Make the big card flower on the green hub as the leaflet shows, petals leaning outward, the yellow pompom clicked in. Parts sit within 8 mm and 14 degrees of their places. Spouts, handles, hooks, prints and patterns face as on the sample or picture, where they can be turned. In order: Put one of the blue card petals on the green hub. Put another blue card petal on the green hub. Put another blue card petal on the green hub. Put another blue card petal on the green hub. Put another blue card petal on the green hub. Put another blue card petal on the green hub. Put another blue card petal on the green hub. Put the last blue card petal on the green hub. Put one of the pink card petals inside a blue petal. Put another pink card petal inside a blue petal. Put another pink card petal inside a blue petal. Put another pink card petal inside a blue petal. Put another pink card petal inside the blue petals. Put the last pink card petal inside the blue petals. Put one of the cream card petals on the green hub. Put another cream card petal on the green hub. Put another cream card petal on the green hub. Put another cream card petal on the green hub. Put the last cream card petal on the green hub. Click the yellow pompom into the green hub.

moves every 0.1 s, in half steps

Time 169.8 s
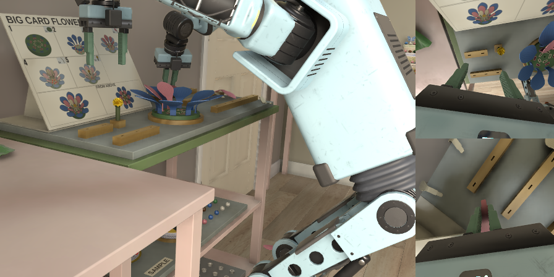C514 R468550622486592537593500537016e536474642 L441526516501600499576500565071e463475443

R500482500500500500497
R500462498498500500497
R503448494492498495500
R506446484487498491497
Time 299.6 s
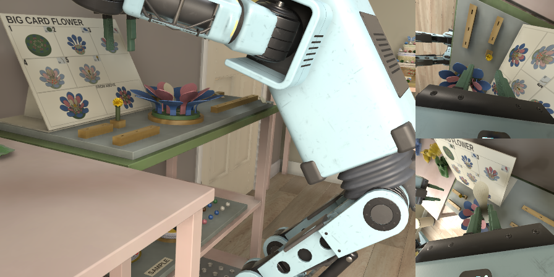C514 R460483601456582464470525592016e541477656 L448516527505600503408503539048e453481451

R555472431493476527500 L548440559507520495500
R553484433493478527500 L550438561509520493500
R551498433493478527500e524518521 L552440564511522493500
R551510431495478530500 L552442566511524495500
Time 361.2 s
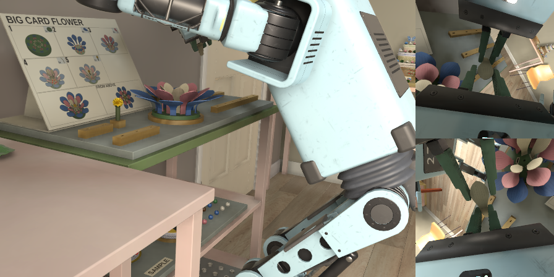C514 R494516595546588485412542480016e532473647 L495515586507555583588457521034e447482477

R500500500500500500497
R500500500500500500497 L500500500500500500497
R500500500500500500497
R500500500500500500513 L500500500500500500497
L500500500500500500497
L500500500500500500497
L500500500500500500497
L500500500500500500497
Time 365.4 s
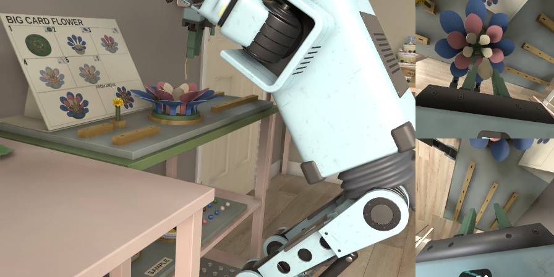C514 R496506623500600501402500482041e560468663 L489521564490598516532488594033e456460488

L496518483478476502500e501510534
L497532492484482502500e495518532
L498546496490488501500e497514526
L500552498e494518518
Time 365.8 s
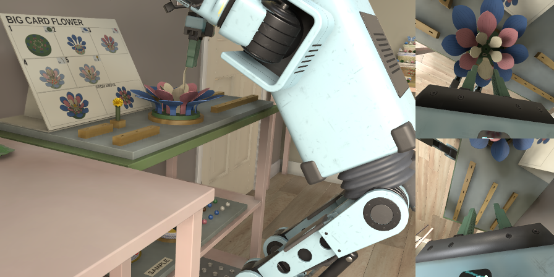C514 R496506623500600501402500482041e560468663 L488528561487599501518501598033e456463495

L502554500
L500550500
L500540500
L500528500
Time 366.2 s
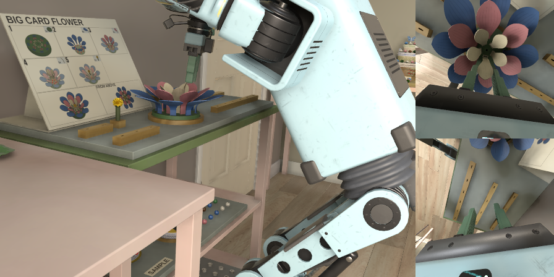C514 R496506623500600501402500482041e560468663 L489539561488599501518501598033e454468497

L500520500
L500512500
L500506500
hold
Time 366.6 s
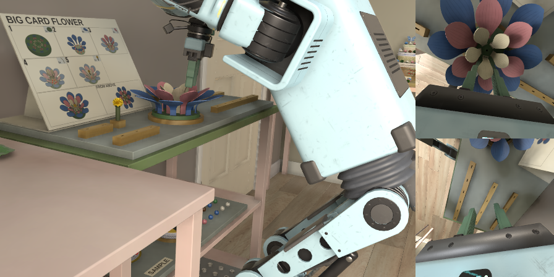C514 R496506623500600501402500482041e560468663 L489542561488599501518501598033e453469498

hold
L500500500
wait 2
L500502500500500502500
L500504500
L500506500
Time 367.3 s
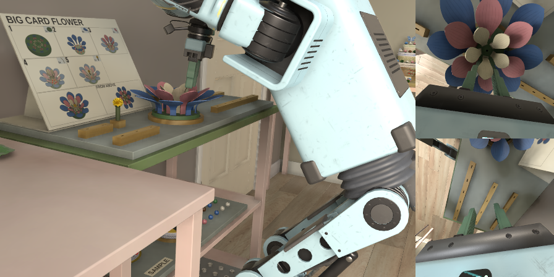C514 R496506623500600501402500482041e560468663 L489542561487599501518501598033e454469498

L500508500
L500508500
L500508500
L500508500500500502500
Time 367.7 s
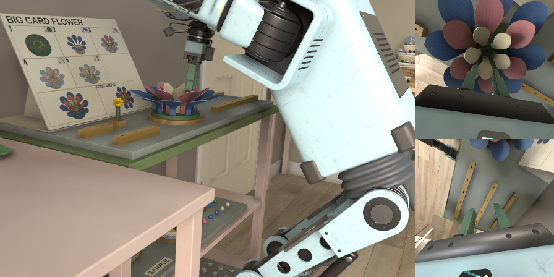C514 R496506623500600501402500482041e560468663 L489544561486599501518501598033e453470499

L502510500502500504500
L502512500502500504500
L502512500502500504500
L502514500
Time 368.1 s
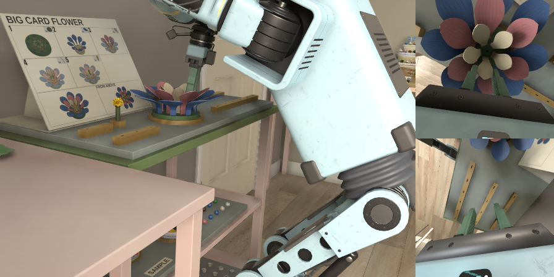C514 R496506623500600501402500482041e560468663 L489546561484599502518501598033e454470500

L500514500
L500512500
hold
L500504500
hold
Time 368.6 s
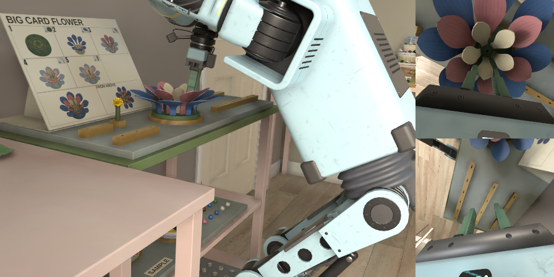C514 R496506623500600501402500482041e560468663 L489548561483599502518501598033e453471501

L498502500
L498500500
hold
hold
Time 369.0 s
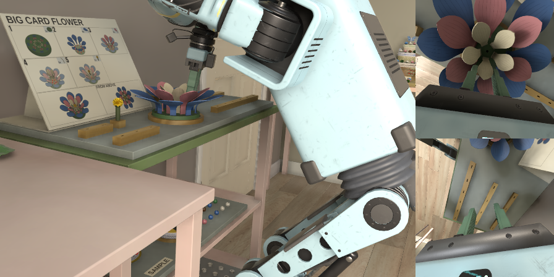C514 R496506623500600501402500482041e560468663 L489548561484599502518501598033e453472501

L500500500500500500510
L500500500500500500507
hold
hold
L500494500
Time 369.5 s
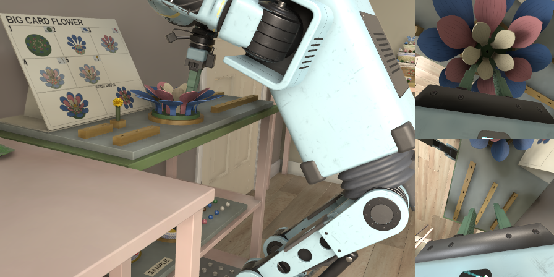C514 R496506623500600501402500482041e560468663 L489548561484599502518501598040e453472501

L502482500
L502468498
L504456498
L495448491500500498500e507472475
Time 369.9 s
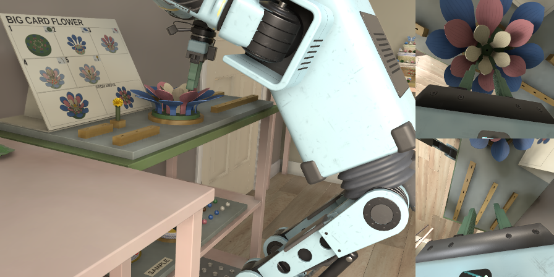C514 R496506623500600501402500482041e560468663 L490542561484599502518501598040e454468499

L480442482498500496500
L459450468499500492500
L438466454499500492500
L425484446497500492500
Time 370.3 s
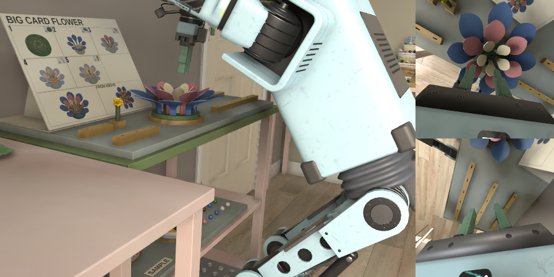C514 R496506623500600501402500483041e560468663 L481531554488599502518500598040e453466485

L419496444497500492500
L421506446499500492500
L425512448499500494500e499526428
L430516453499500494500e502524438
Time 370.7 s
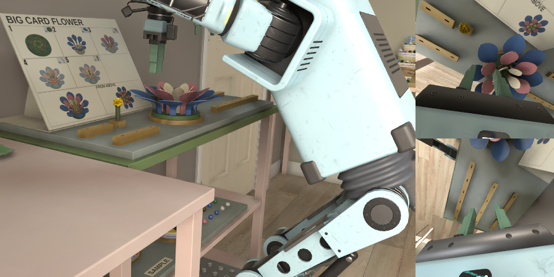C514 R496506623500600501402500482041e560468663 L466531544494600501518500598040e451473467

L436518457499500494500e503522450
L444520462498500496500e502524460
L451520467498500498500
L459520472498500498500
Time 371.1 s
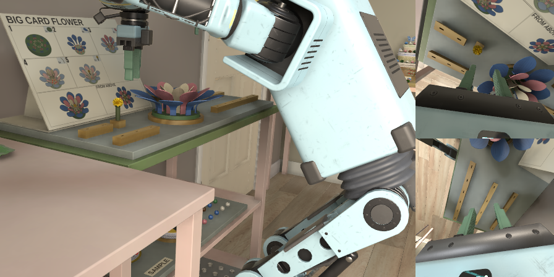C514 R496506623500600501402500482041e560468663 L452536534499600499518501598040e451479457

L466518478
L474516483500498498500
L481514486
L487512491500500498500
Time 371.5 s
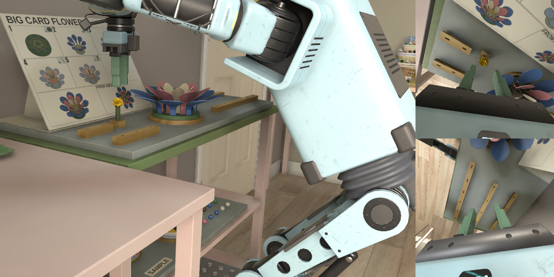C514 R496506623500600501402500482041e560468663 L446540530501600499518501598040e452482453

hold
hold
hold
hold
hold
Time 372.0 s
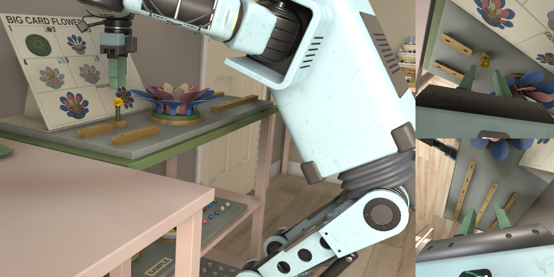C514 R496506623500600501402500482041e560468663 L445540530501600499518500598040e452482453

L500514500
L500528502
L500534500
L500530500
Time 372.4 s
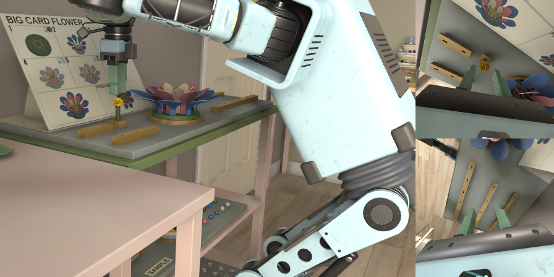C514 R496506623500600501402500482041e560468663 L445545530501600499518501598040e451484453

L500526500
L500522500
L500516500
L500512500
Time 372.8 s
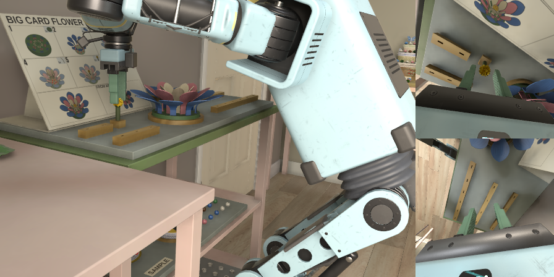C514 R496506623500600501402500482041e560468663 L445550530501600499518500598040e451487454

hold
hold
L500500500500500502494
hold
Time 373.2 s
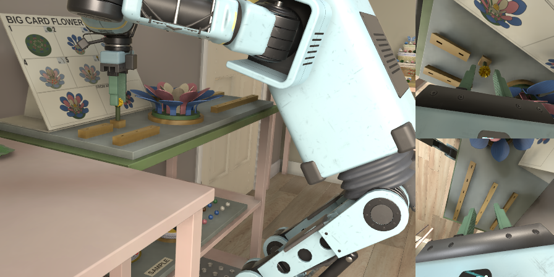C514 R496506623500600501402500482041e560468663 L445551530501600499518501598035e450487454

L500500500500500500494
hold
L500500500500500500494
hold
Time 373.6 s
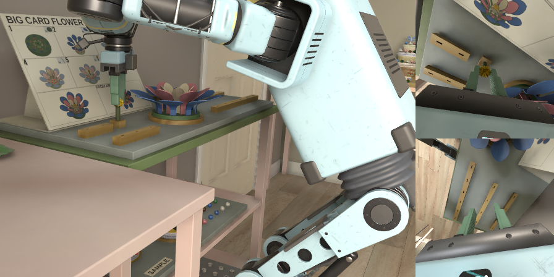C514 R496506623500600501402500482041e560468663 L445551530501600499518501598025e450487454

L500500500500500500494
hold
L500498500500500500494
L500494500
L500486500e502490498
